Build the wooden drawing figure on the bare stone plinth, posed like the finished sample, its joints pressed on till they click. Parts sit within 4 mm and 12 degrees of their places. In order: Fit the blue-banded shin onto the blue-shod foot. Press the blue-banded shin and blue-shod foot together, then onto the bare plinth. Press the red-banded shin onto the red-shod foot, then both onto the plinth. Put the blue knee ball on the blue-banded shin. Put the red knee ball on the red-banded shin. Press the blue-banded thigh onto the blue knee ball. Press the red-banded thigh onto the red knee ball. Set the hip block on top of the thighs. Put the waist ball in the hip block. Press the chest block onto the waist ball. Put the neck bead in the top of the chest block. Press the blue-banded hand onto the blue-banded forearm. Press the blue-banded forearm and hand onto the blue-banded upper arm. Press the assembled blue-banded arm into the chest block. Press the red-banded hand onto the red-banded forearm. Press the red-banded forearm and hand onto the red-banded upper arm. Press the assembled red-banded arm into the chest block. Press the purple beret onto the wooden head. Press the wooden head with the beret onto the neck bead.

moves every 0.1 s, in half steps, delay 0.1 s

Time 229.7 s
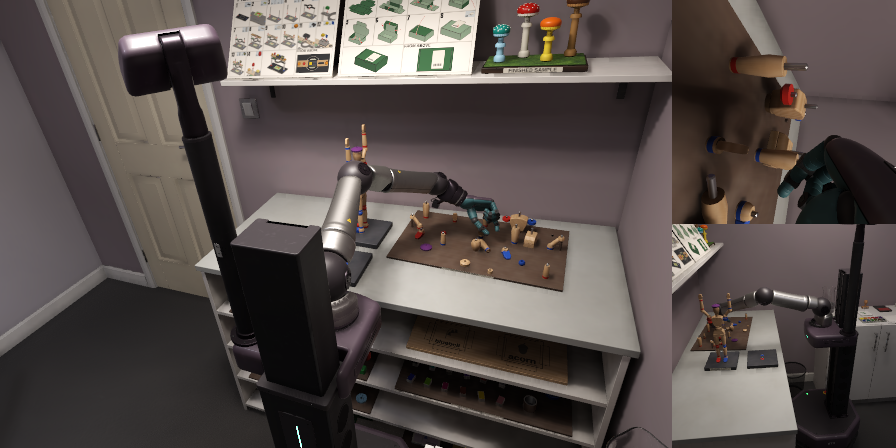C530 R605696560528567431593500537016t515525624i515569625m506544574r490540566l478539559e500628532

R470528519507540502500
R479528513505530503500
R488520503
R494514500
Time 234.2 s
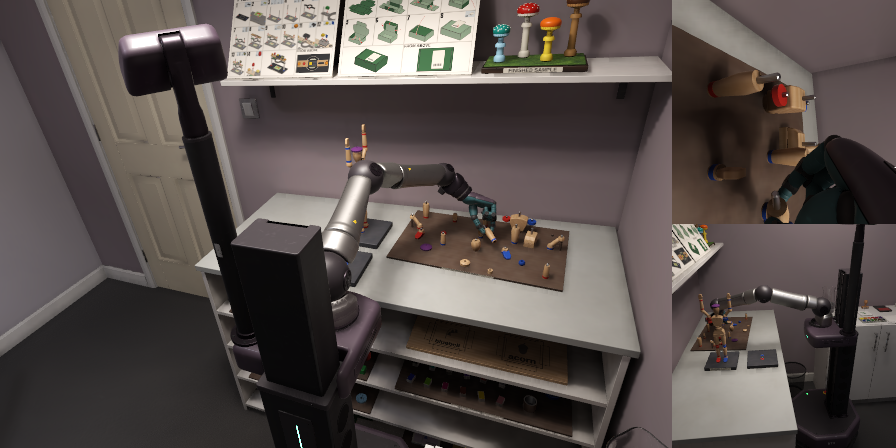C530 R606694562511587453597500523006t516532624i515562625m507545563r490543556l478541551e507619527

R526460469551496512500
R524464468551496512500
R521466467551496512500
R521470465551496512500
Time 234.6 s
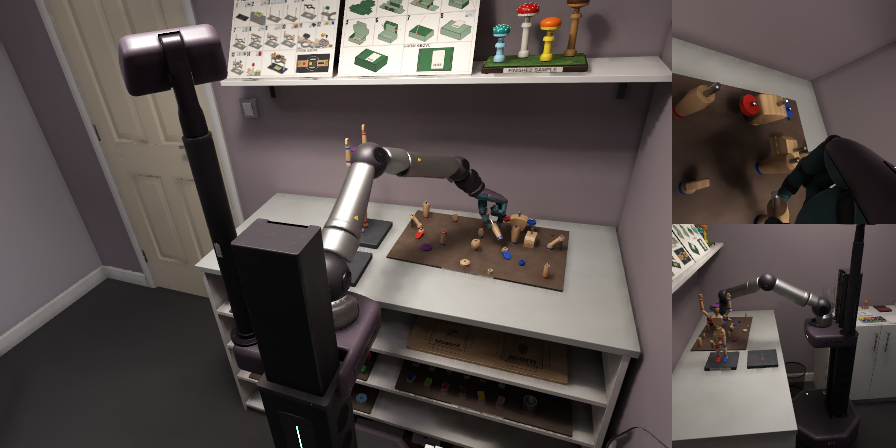C530 R610690559506596474597501525006t516532624i515562625m507545563r490543556l478541551e511605518

R518472463551496512500
R517474464551496512500
R515476464551496512500
R515478464552496514500
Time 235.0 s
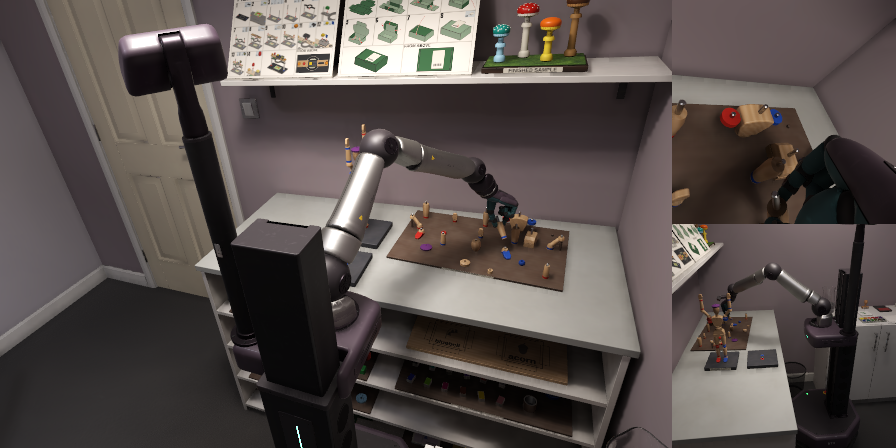C530 R612686555499600500596501527006t516532624i515562625m507545563r490543556l478541551e519594504

R514482463552496514500
R512484463552498514500
R511486466552498514500
R509488466550498514500
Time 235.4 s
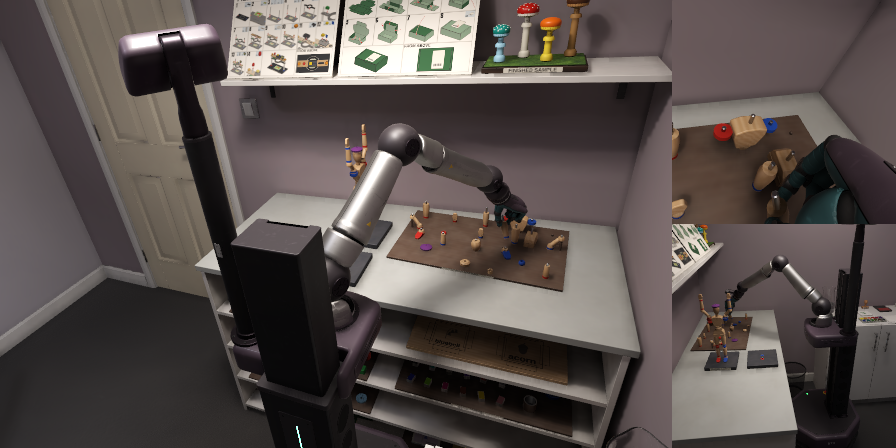C530 R614684551491596526596501529006t516532624i515562625m507545563r490543556l478541551e530588485

R507492469550498513500
R506498471550498513500
R504504478545498512500
R504506486538498510500
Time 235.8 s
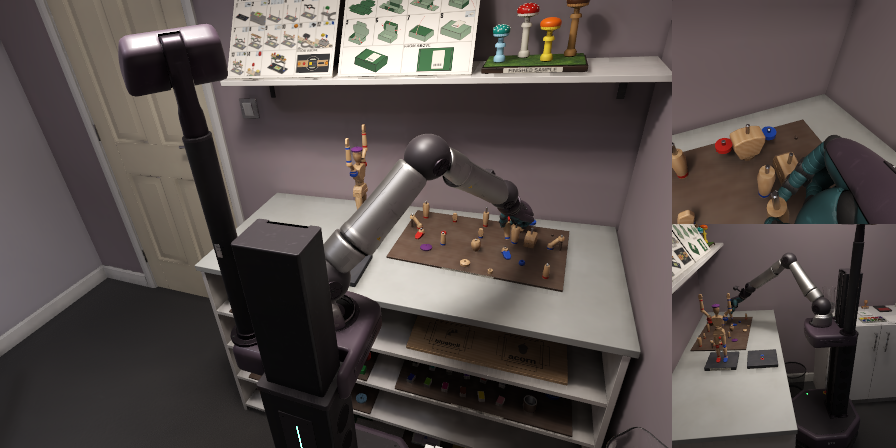C530 R615684548484586549595501531006t516532624i515562625m507545563r490543556l478541551e543592462

R502504493527498507500
R499502496
R498500499509500502500
hold
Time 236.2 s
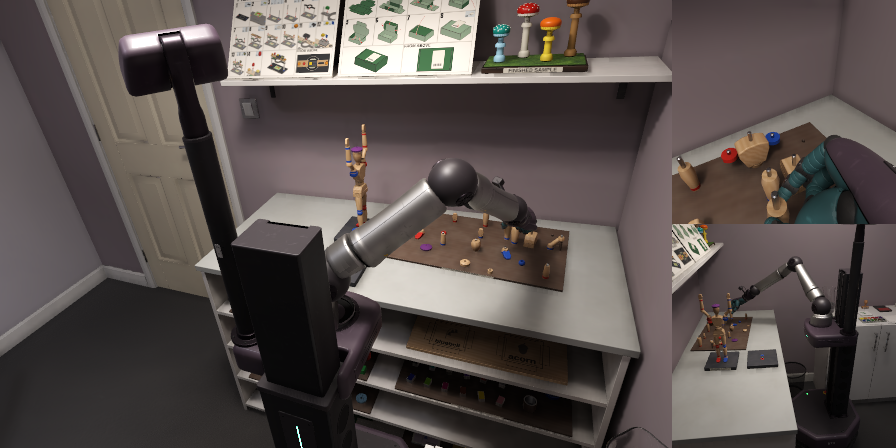C530 R616684547480577560595500531006t516532624i515562625m507545563r490543556l478541551e548598452

hold
hold
R498506499
R498512499
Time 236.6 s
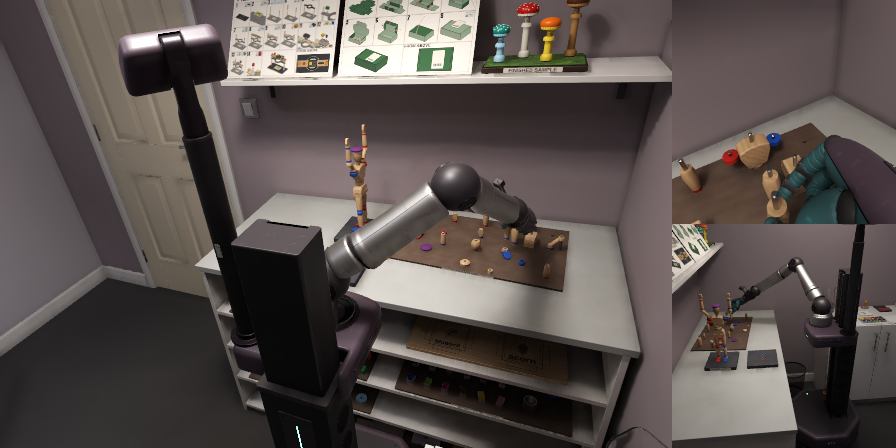C530 R616684547480577561595500531006t516532624i515562625m507545563r490543556l478541551e549599451

R498520499
R496522499
R496524499499500498500
R496524501
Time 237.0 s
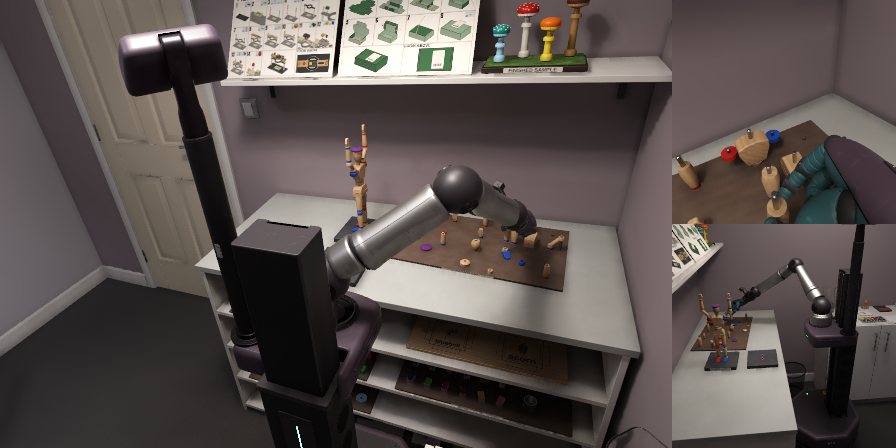C530 R616687547480577561595500531006t516532624i515562625m507545563r490543556l478541551e550601450

R498522501501500498500
R498516501
R498514499
R498512499
